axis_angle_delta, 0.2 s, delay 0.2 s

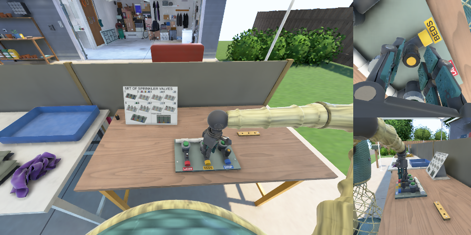R 502 -178 99, 1 0 -100, -69 72 -1, 35. Base. Head 0 41. Camera 135 -1 662, 76 -1 -65, -1 -100 0

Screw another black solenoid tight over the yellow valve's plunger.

position: 0.0 0.0 0.0; rotation: 0.01 0.00 1.00 15.2; gripper: 2.0
base: 0.0 0.0 0.0
